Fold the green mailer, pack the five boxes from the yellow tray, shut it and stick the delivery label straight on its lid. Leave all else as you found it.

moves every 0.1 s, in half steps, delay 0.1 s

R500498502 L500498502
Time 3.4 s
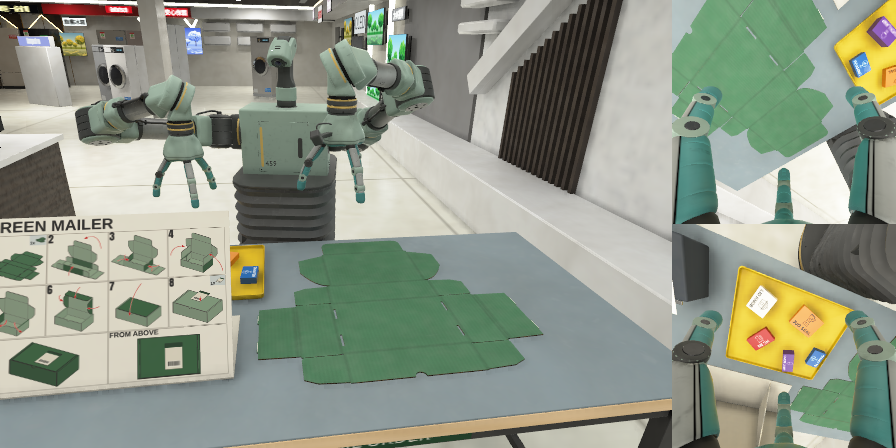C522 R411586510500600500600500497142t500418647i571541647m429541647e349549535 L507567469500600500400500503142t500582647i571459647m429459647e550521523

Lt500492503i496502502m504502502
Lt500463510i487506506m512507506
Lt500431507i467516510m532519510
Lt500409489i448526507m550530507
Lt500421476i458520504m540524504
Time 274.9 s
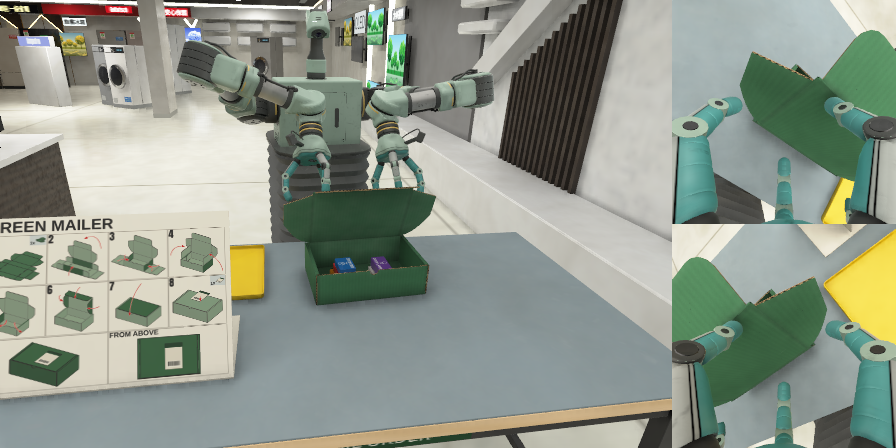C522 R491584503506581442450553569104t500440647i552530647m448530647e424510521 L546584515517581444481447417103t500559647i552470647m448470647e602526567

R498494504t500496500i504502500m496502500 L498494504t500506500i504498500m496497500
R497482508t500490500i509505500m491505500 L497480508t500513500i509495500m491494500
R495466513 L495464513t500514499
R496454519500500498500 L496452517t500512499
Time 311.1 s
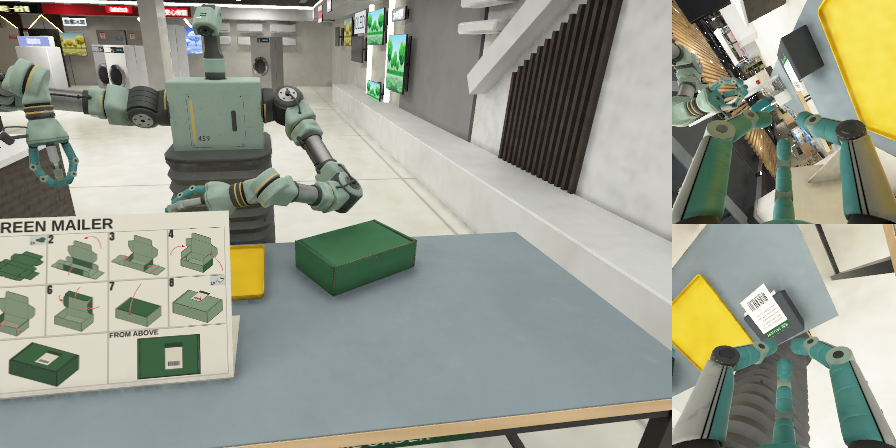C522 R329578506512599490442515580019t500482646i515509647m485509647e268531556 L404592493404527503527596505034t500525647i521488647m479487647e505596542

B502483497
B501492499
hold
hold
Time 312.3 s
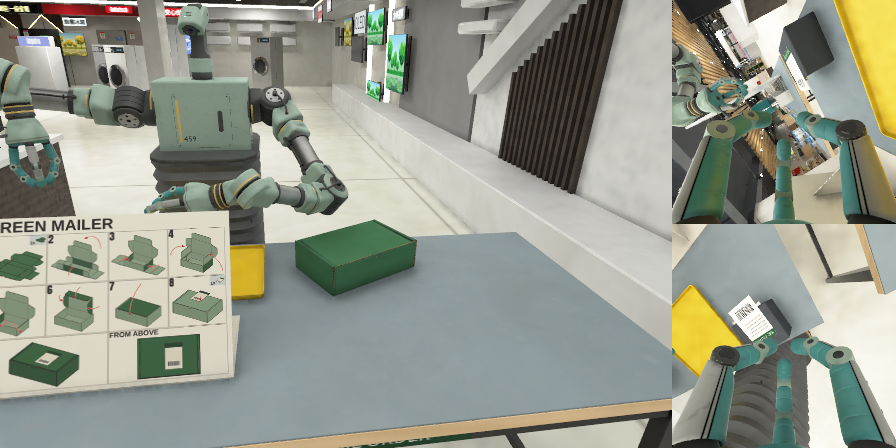C522 R323578505512599490443515581019t500482646i515509647m485509647e263532556 L397592491404527504527596505034t500525647i521488647m479487647e499596539

L409578491499498510500
L404580490497498510500
L402580490497498510500
L402574490497498510500
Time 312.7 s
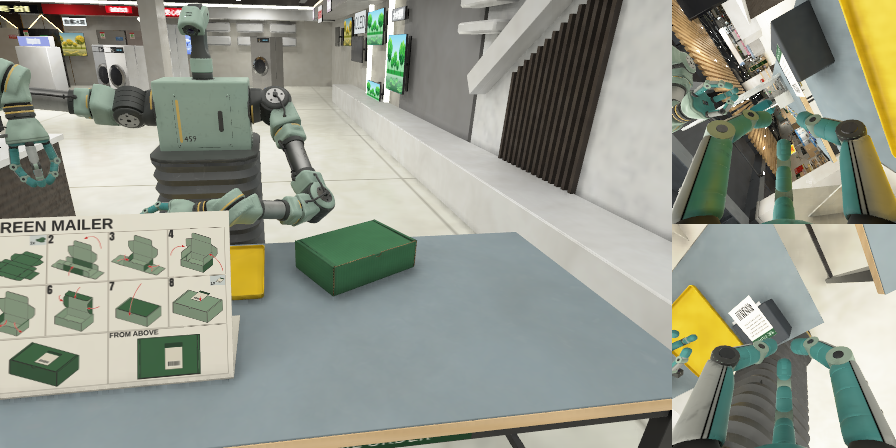C522 R323578505512599490443515581019t500482646i515509647m485509647e263532556 L383605489402522503522597504034t500525647i521488647m479487647e484605540

L395560491497498512500
L391544493497498514500
L401522498
L422508500499498506500
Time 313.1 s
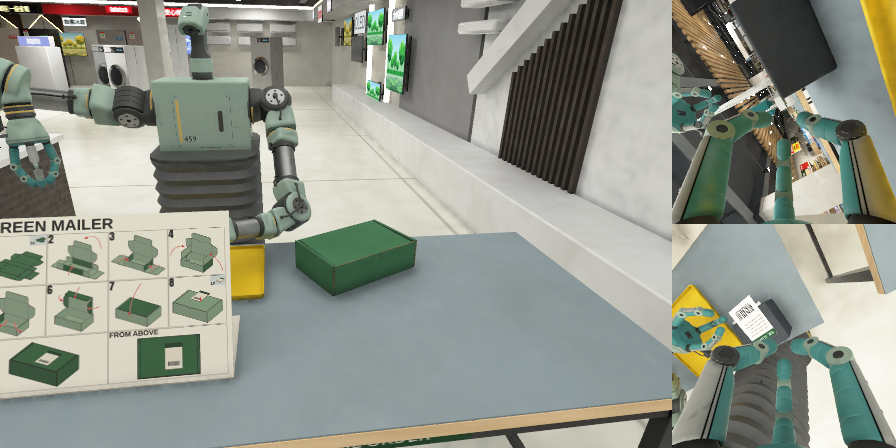C522 R323578505512599490443515581019t500482646i515509647m485509647e263532556 L364615488401514503514599503034t500525647i521488647m479487647e467611540

L454500503
L480498502
hold
hold
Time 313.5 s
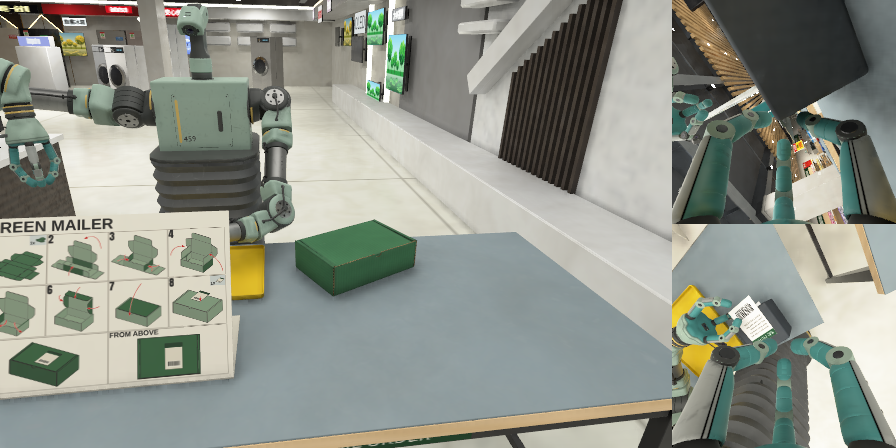C522 R323578505512599490443515581019t500482646i515509647m485509647e263531556 L356616487401513502513599502034t500525647i521488647m479487647e462611539

hold
R500498502
hold
hold
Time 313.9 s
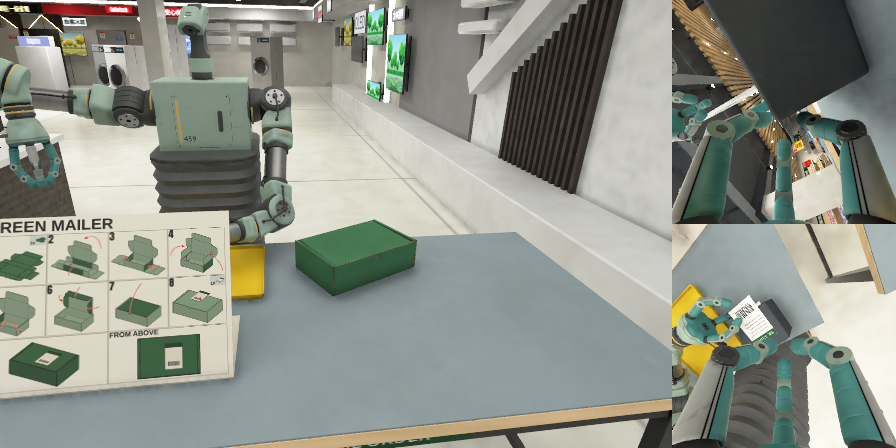C522 R323578505512599490443515581019t500482646i515509647m485509647e263532556 L356616487401513502513599503034t500525647i521488647m479487647e462611539

L504496502
hold
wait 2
Lt500496500i496502500m503502500
L502498502t500495500m504503500
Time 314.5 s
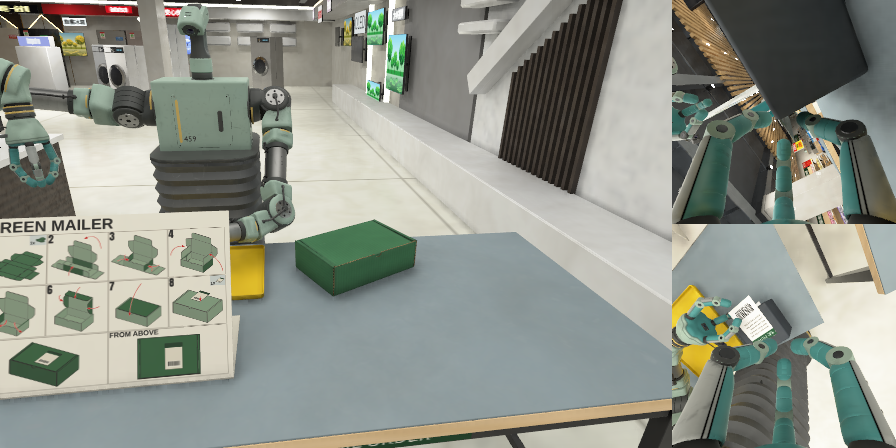C522 R323578505512599490443515581019t500482646i515509647m485509647e263532556 L356616487401513502513599503034t500525647i521488647m479487647e462611539

L502500502498500502500t500495500i495503500
Lt500495500i495503500m504503500
Lt500495500i495503500m504502500
L500498502500500502500t500495500i495503500m504502500
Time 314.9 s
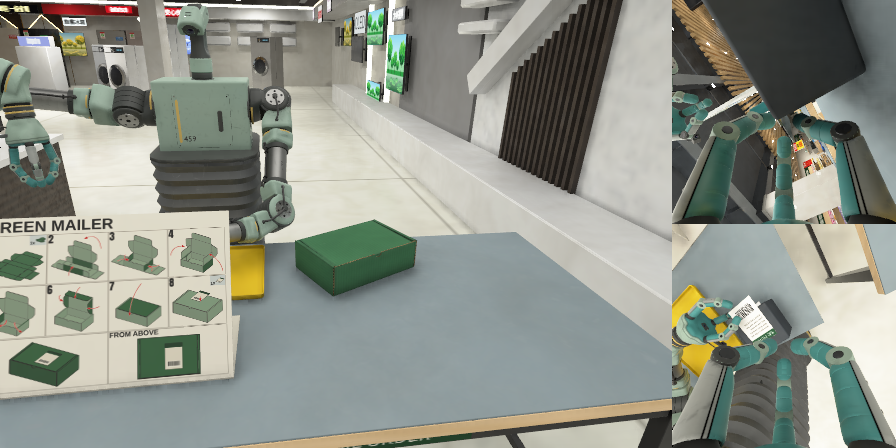C522 R323578505512599490443515581019t500482646i515509647m485509647e263532556 L356616487401512502512599502022t500518647i516491647m483491647e461611539

L500500502t500495500i495503500m505502500
L500500502500500502500t500495500i495503500m505502500
Lt500495500i495503500m505503500
L502500504498500502500t500495500i495503500m505503500
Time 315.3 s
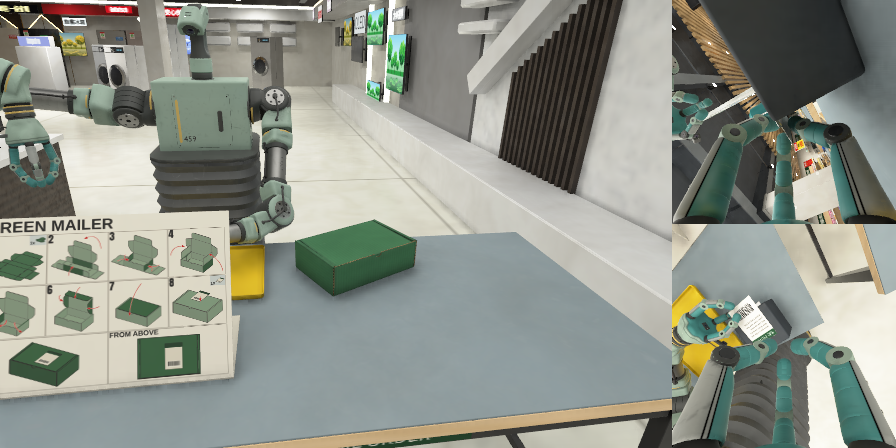C522 R323578505512599490443515581019t500482646i515509647m485509647e263532556 L356617487401511502511599502010t500512647i510494647m488493647e461611540

Lt500495500i495503500m505503500
Lt500495500i499501500m505503500
Lt500494500i499501499m505504500
L500496502t500493496i490507494m508505495
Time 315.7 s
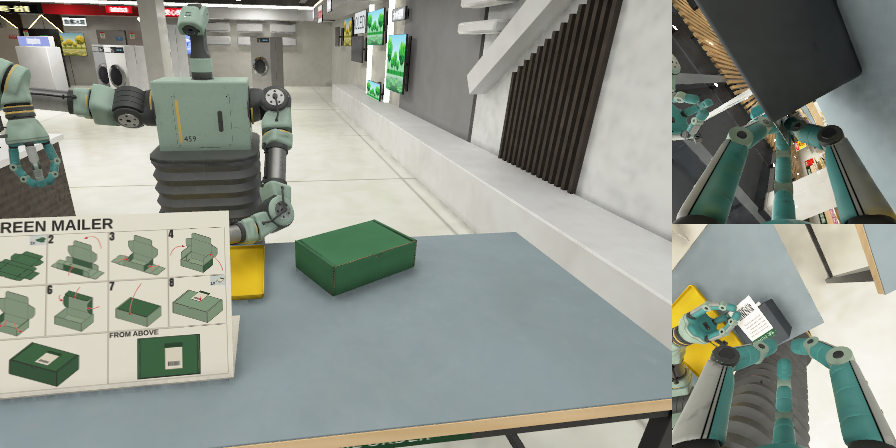C522 R323578505512599490443515581019t500482646i515509647m485509647e263532556 L357617487401510502510599502003t500509648i508494648m492495648e461612540

L500488504492500499500t500488492i482512488m515510489
L498478504484500498500t500483488i478515483m520513483
L501468506476500496500i479513484
L503458506472500497500i479513485
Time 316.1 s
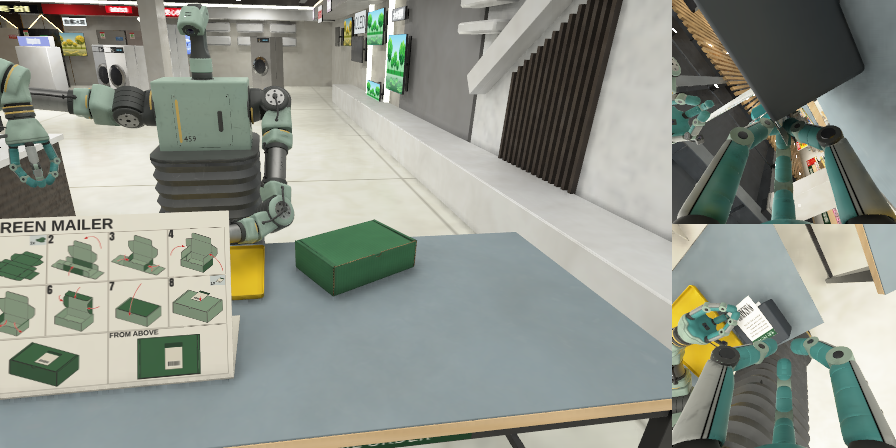C522 R323578505512599490443515581019t500482646i515509647m485509647e263532556 L356615487401511501511599496000t500508647i505496646m494496646e462611539

L502446504472502499500m519512486
L504432500474502503500t500483491
L504414498480502504500e506476477
L504400496486500503500e505470471
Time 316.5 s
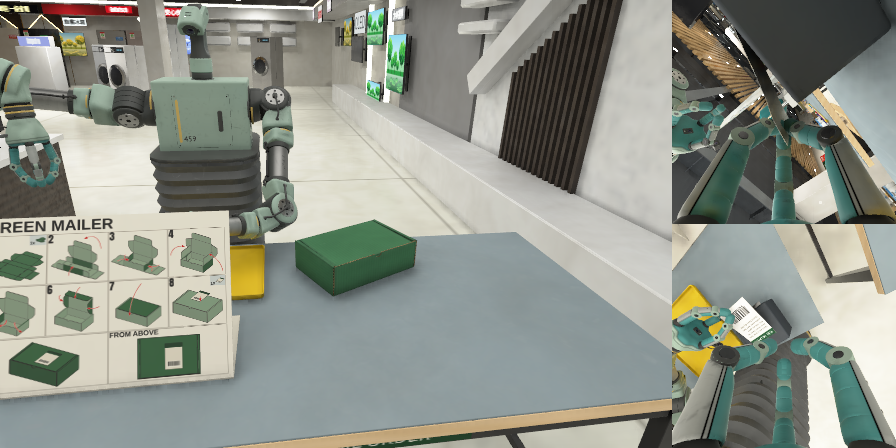C522 R323578505512599490443515581019t500482646i515509647m485509647e263532556 L356606487401512500511597480000t500507647i505497647m494496646e464608537

L504390496490500501500
L504394496492500501500
L502424498
L502458500
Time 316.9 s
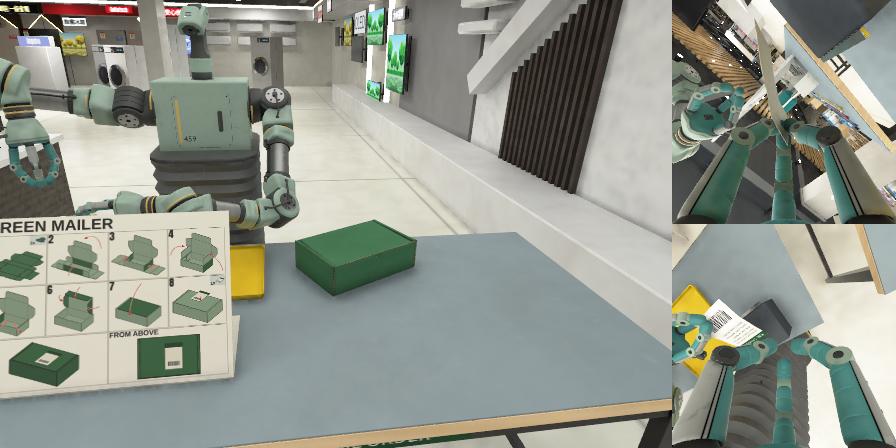C522 R323578505512599490443515581019t500482646i515509647m485509647e263532556 L357589486401511499511596474000t500507647i505496647m494496646e466602531

hold
hold
hold
B500501501
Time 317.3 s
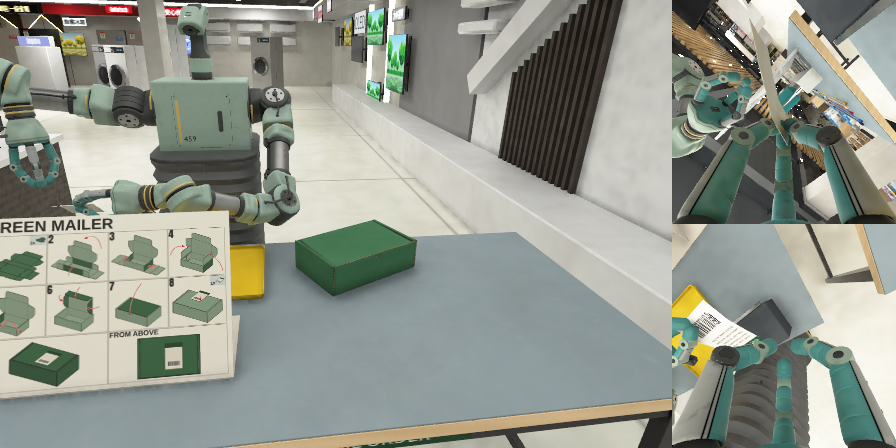C522 R323578505512599490443515581019t500482646i515509647m485509647e263532556 L357586486401511499511596474000t500507647i505496647m494496646e466601530

B500508509
B501521523
B501536540
B501548554
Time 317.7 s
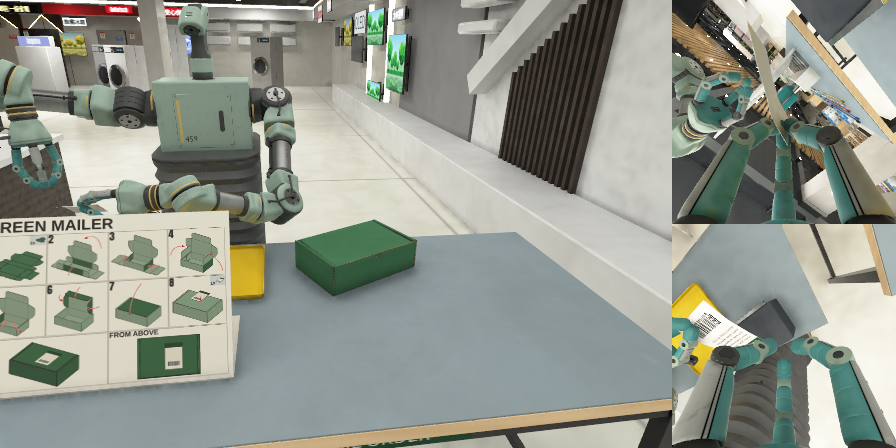C522 R331579503513599490440516578019t500482646i515509647m485509647e275531548 L365586485401511495512596475000t500507647i505496647m494496646e479601536

B501557563
B501560567
B500559566
B500553560
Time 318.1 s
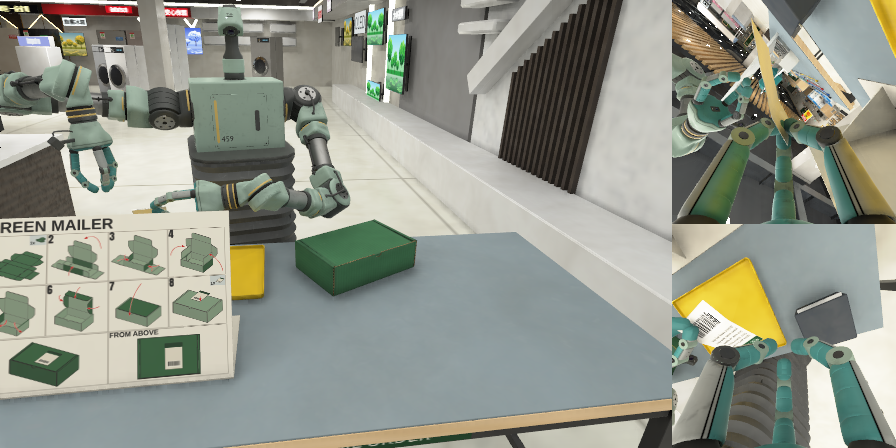C522 R377578496513599493426515566019t500482646i515509647m485509647e311531530 L415586485403510477516596477000t500507647i505496647m494496646e514601556

B501544549
B501531535
B500516518
hold
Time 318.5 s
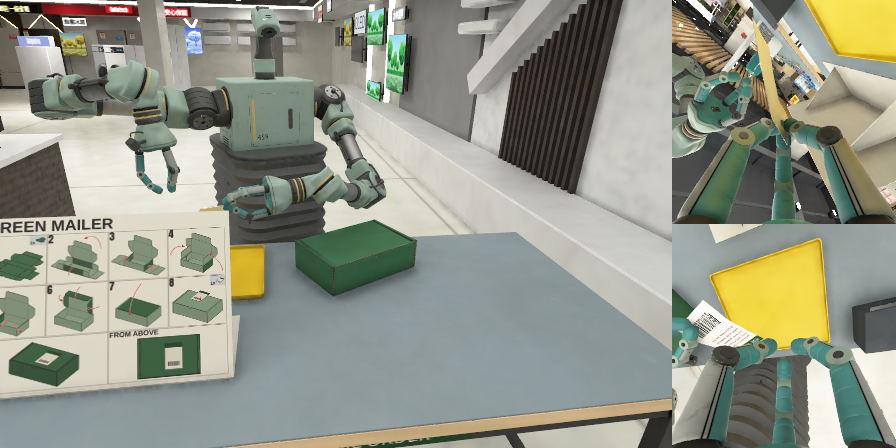C522 R408578497514599494418515556019t500482646i515509647m485509647e333532523 L446586491407510465518596479000t500507647i505496647m494496646e532601570

hold
hold
hold
hold
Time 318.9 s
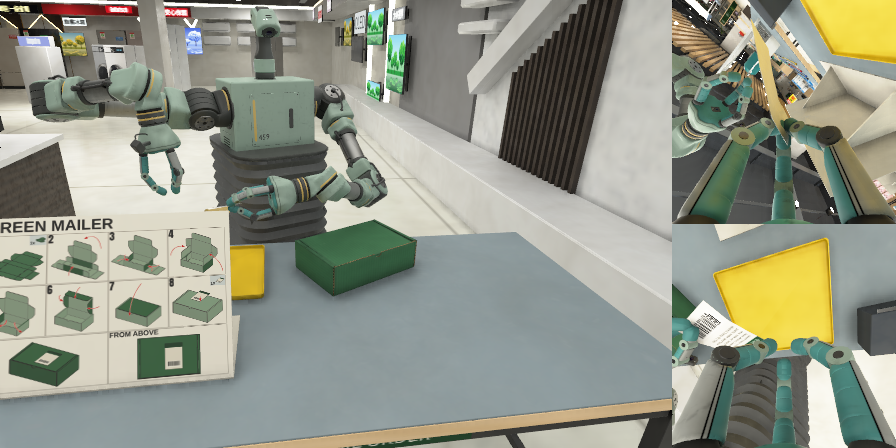C522 R406579496515599495418515556019t500482646i515509647m485509647e333532523 L444586490407511464519596480000t500507647i505496647m494496646e532601570

hold
hold
hold
hold
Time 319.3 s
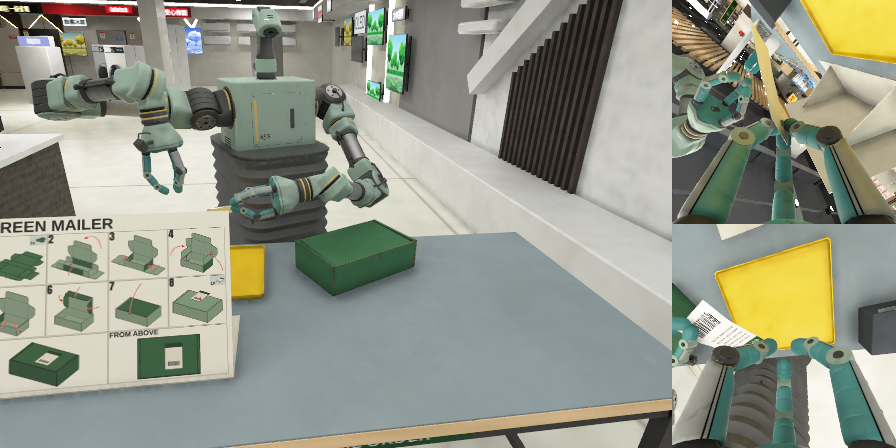C522 R407578496514599495418515556019t500482646i515509647m485509647e333532523 L445586490407511464519596479000t500507647i505496647m494496646e532601570

hold
hold
R535502508502518502500 L543496512
R566506515502534502500 L586498519498498500500
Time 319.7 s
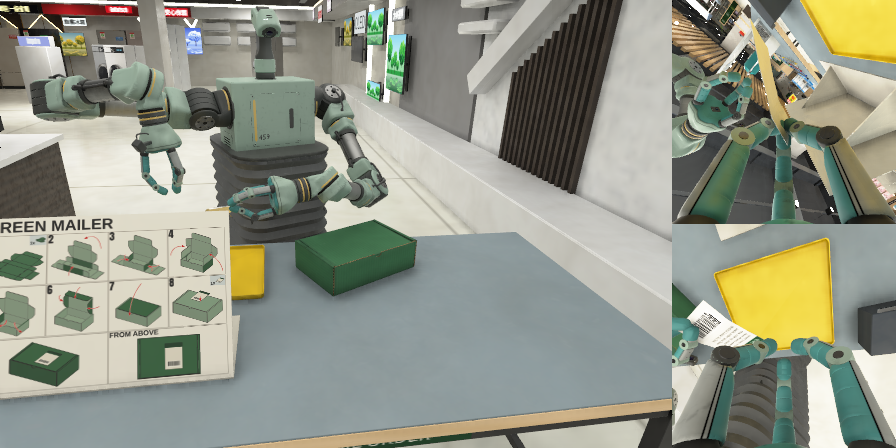C522 R407578496515599495419515556019t500482646i515509647m485509647e334531522 L445586490407511464519596479000t500507647i505496647m494496646e533601571

R592510519504548504500 L621498524
R601512522504552504500 L629498525498498500500
R601512522506552501500 L627496525498498500500
R597512522506552501500e602454439 L625498525498498498500
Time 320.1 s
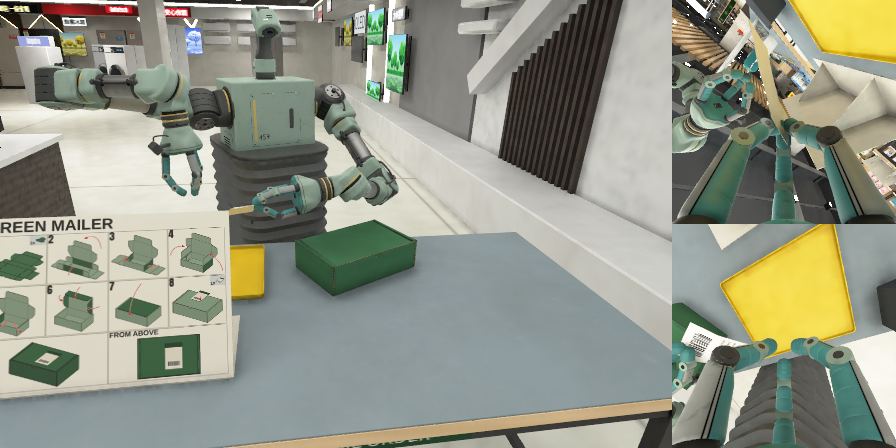C522 R422581499510599494436511576019t500482646i515509647m485509647e348521511 L465586493408510463519596479000t500507647i505496647m494496646e545601579

R595512523506552501500 L625498525
R597512522504554502500 L627498527500498498500
R599512522504554502500 L627498527500498500500
R599512520504554502500 L629496525498498500500
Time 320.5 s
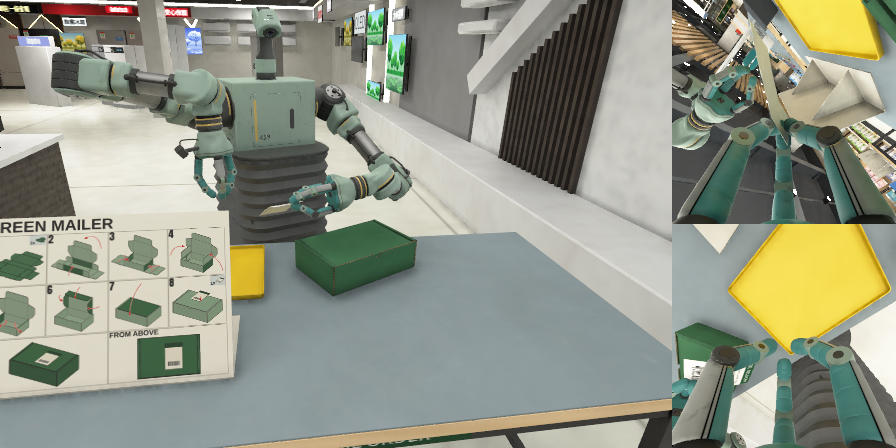C522 R438583502507600494462508592019t500482646i515509647m485509647e367514501 L486587497408511462521596479000t500507647i505496647m494496646e556598588

R599512520506552501500 L627498525498498500500
R599512520506552501500 L627496525498498498500
R597512520506552501500 L625498525498496498500
R597512520504554502500e619502480 L625500525
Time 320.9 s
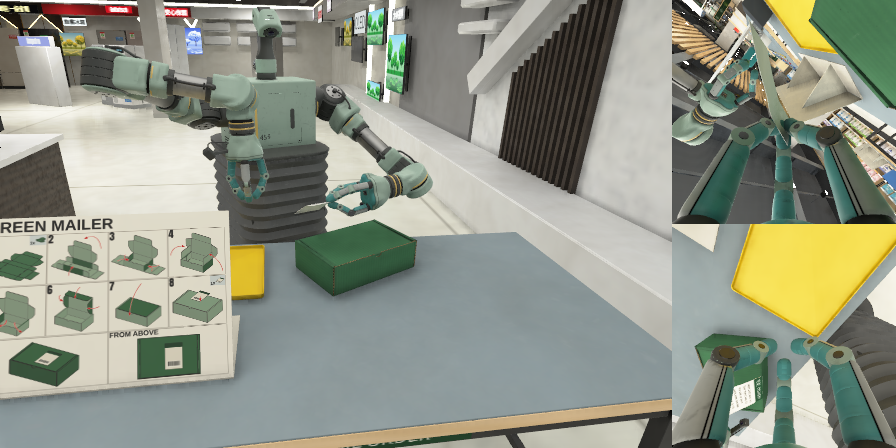C522 R455586505504600496492505600019t500482646i515509647m485509647e387514495 L508587501409511460521595478000t500507647i505496647m494496646e565593595

R597514520504554504500e615506484 L615516526498498498500
R597512520504552502500e614510490 L601534524496498498500
R597514520506552501500e612516497 L568554521496500496500
R590512519506550501500e600518500 L538564516496500496500
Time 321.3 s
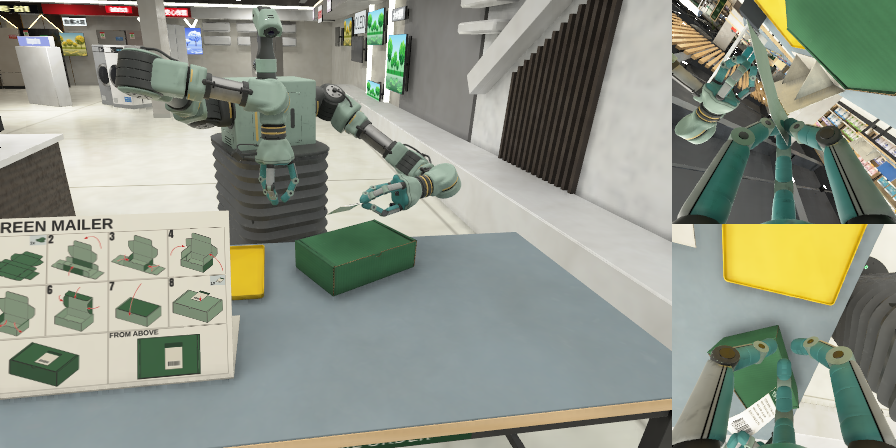C522 R472588508501600498524502597019t500482646i515509647m485509647e406515493 L528590505410511459522595477000t500507647i505496647m494496646e569590599

R564508514504536502500 L511548511
L501524506498500498500
hold
hold
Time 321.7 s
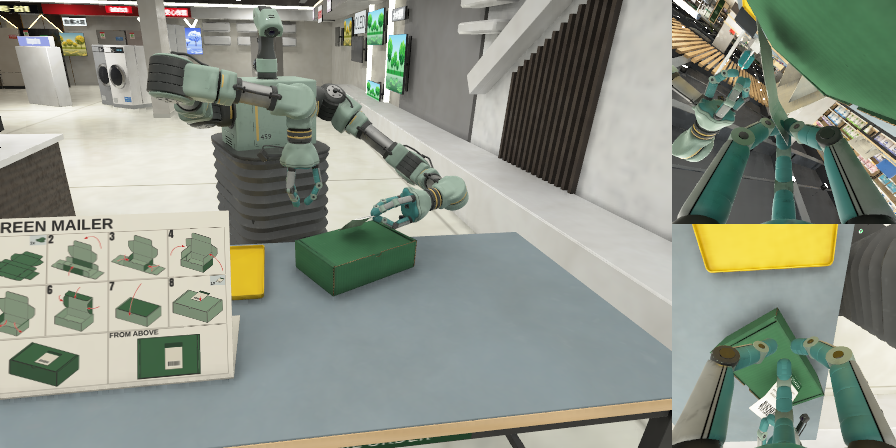C522 R482590510499600500542500591019t500482646i515509647m485509647e416516494 L531598507410511459523594475000t500507647i505496647m494496646e568592600

L496498500
hold
hold
hold
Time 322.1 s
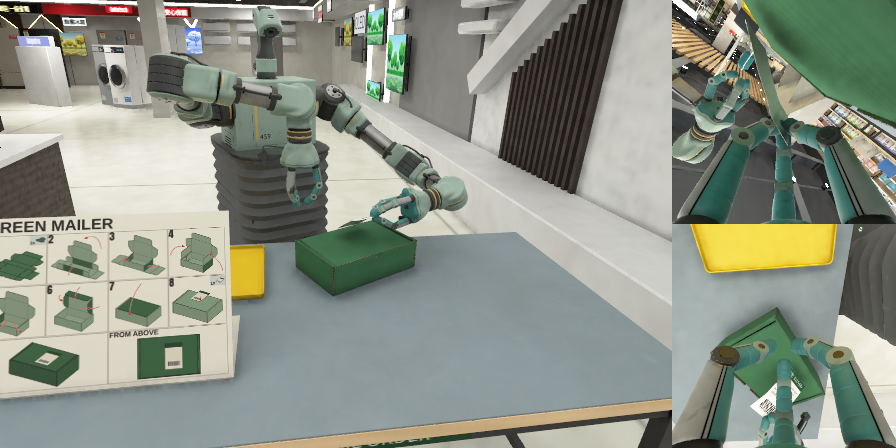C522 R482590510500600500542500591019t500482646i515509647m485509647e415516494 L531598507410512459524594475000t500507647i505496647m494496646e568592600

hold
R496498500 L494496501
hold
hold
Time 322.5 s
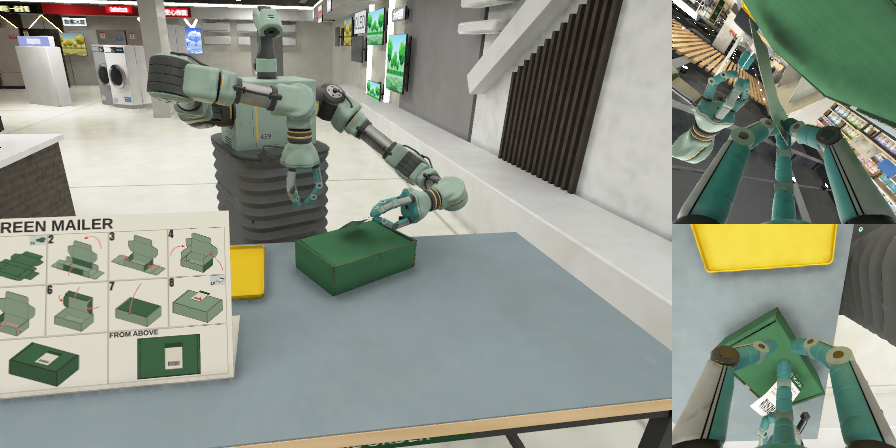C522 R482590510500600500542500591019t500482646i515509647m485509647e415516493 L531598507410512459524594475000t500507647i505496647m494496646e568592600

R498498500
hold
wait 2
R529516513 L498502502
R563534524 L498508502
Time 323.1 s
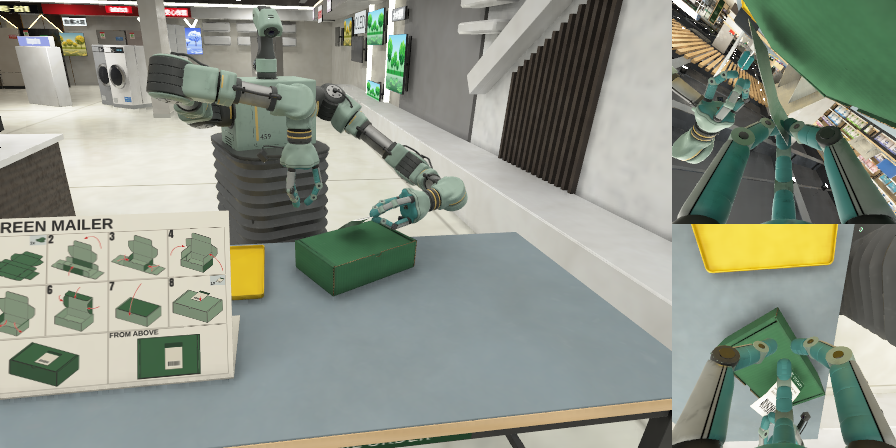C522 R483590510500600500542500591019t500482646i515509647m485509647e416517494 L531598506410512459524594475000t500507647i505496647m494496646e568592600

R590548533 L498514502
R598550534 L498516502
R596550536 L498516502500502500500
R592552539 L496514500
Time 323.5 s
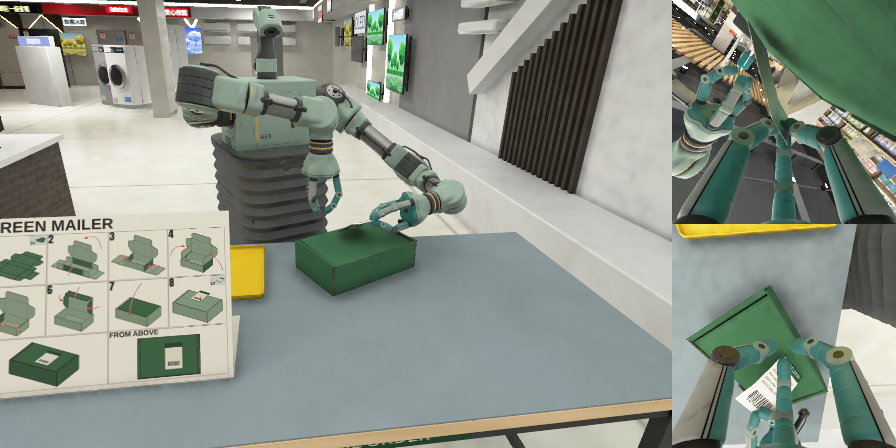C522 R499599515499600500542500591019t500482646i515509647m485509647e434523496 L531601507410511459523594475000t500507647i505496647m494496646e567593600

R584550540 L496512500
R574550537 L496510500
R549542525
R523536512
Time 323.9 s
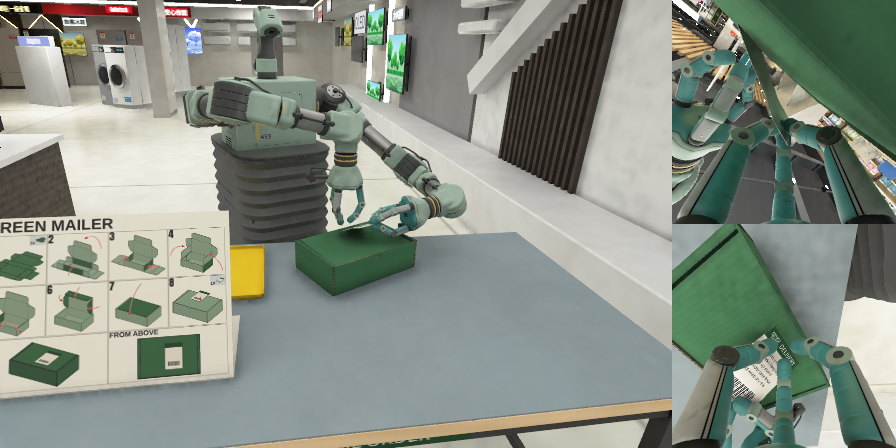C522 R513608521499600500542500591019t500482646i515509647m485509647e448530501 L531604506409511459523594475000t500507647i505496647m494496646e567593599

R504530502
R496528500
R496518500
Lt500483490
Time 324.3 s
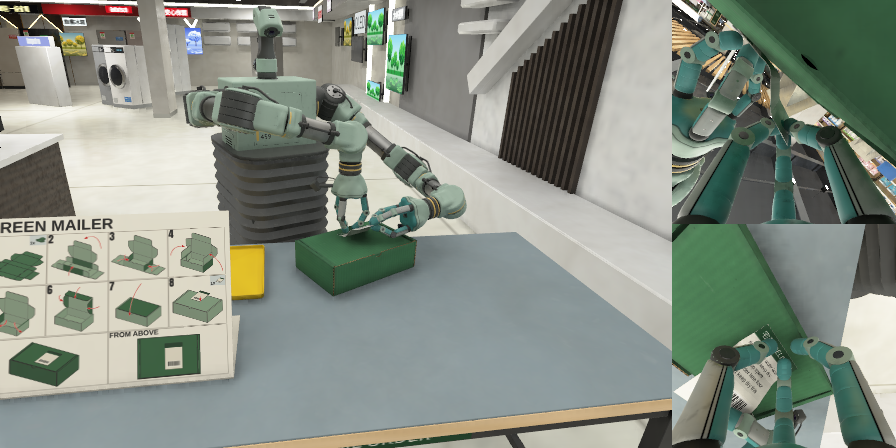C522 R513613521500600500542500591019t500483646i515509647m485509646e449533501 L531604506409512459523594475000t500507647i505497647m494496646e566594599

hold
L500496500
Rt500499501
Rm499500501
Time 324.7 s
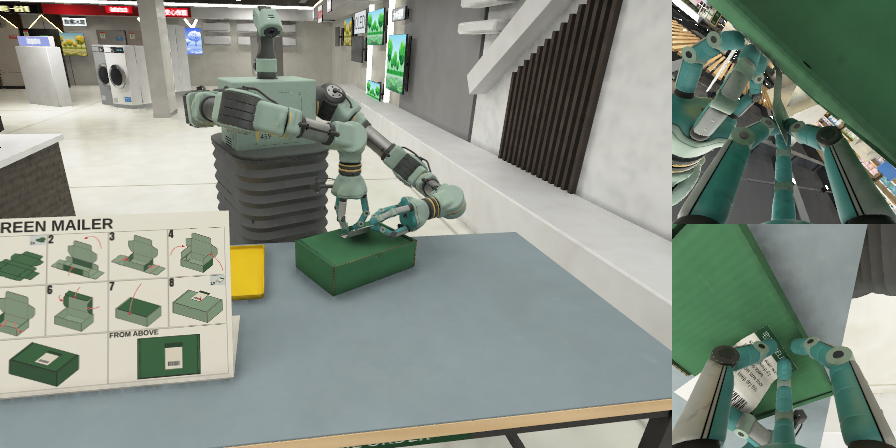C522 R514613521500600500542500591019t500483646i515509647m485509646e449534501 L531604507409512459523594475000t500508647i505497647m495496646e566594599

R496506502 L498494500t500491495i489506493m510506493
L498490500t500499500i499500500m500501500
L498488500t500502500i501499500m499499500
L500488500t500502500i502498500m497499500
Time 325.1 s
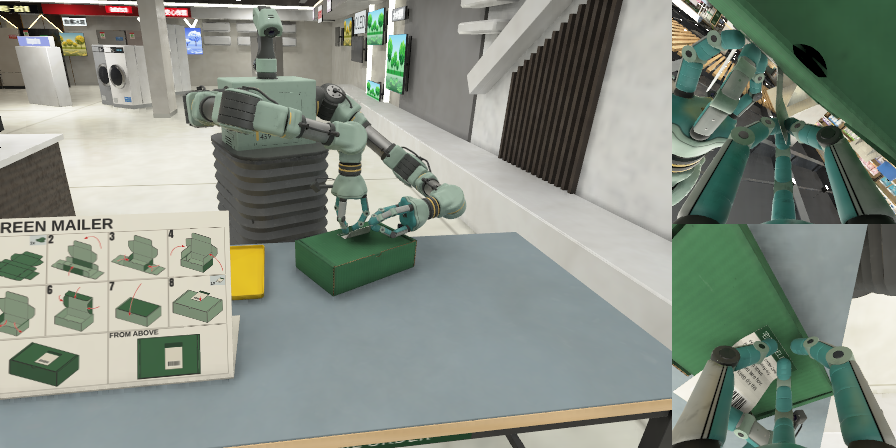C522 R514613521500600500542500591019t500483646i515509646m485508646e449534501 L531603507409512459523594475001t500510648i507497648m494495647e567593599

Rm498501501 L498488500t500503499i503498499m497499499
Rt500499501 L498488500t500506498i507496499m493497499
L506488497t500505498m494497500
Rt500498501 L518492494t500503498i505497500
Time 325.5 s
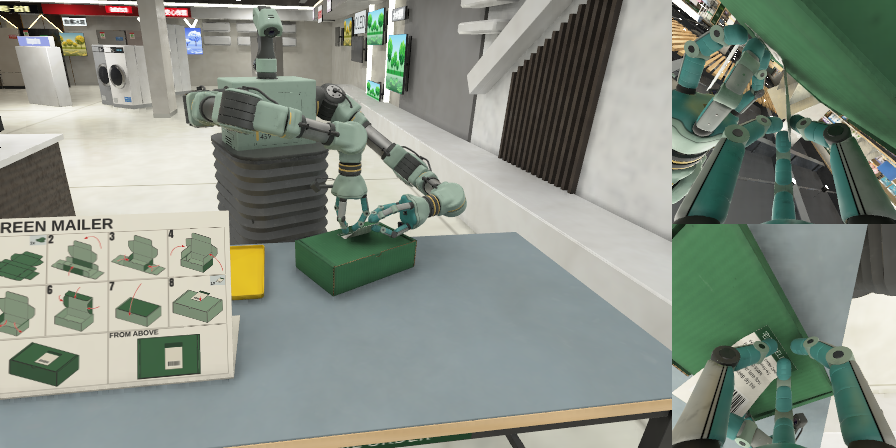C522 R514613521500600499542500591019t500483647i515509647m485509646e449534501 L531602506409512460523594475015t500519648i512493646m488492646e567593599

L531494493
L543496490
L553494489502500500500t500496498m499500500
L559496490504500502500t500495498
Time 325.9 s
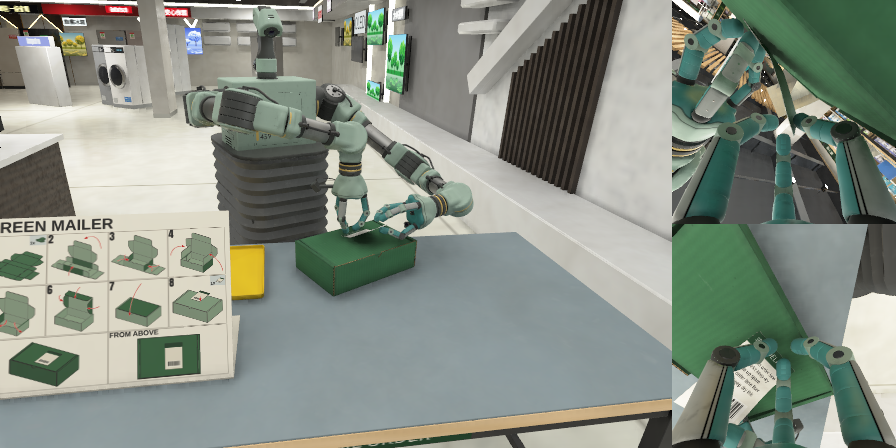C522 R514613522500600500542500591020t500482647i515509646m484509647e449534501 L538602505409511459523594475018t500519646i514492646m486491646e568589595

R496502500t500499500 L564488499508500501500
R496498500m499501501 L566476519514498499500t500498500
R500490496i501500501 L571458541521496494500
R507478487 L573444565531494491500
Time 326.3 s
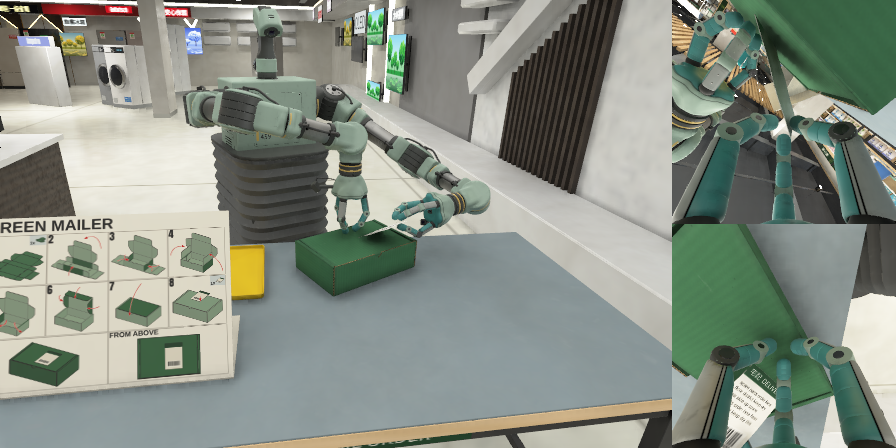C522 R514613521499600500542500591021t500481647i515509646m484509647e449534501 L550599507410515460523596482017t500516645i514492646m486491646e571582593

R519474470t500501500 L574434579537494488500e552448561
R531478453m501500500 L573428585539494488500t500500501e550440561
R535496446m501499499 L564436578535494488500
R529514453 L550448561527496491500
